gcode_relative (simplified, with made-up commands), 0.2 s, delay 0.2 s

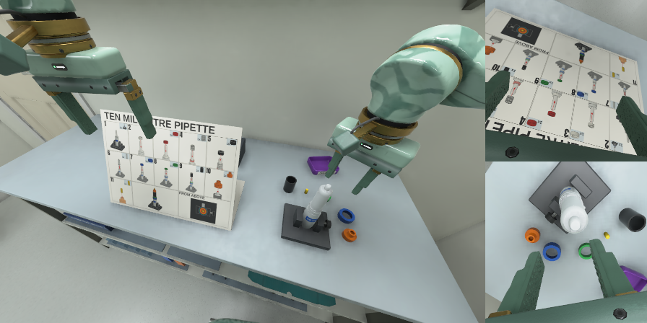R 426 -184 214, 1 0 -100, 67 74 0, 48. L 413 261 320, 0 0 -100, 1 100 0, 110. Base. Camera 186 9 485, 71 7 -70, 10 -99 0

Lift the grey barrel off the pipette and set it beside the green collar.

T1 G91 G1 X-0.7 Y4.3 Z0.8 A-0.3 B-0.3 C-0.8 S48.1
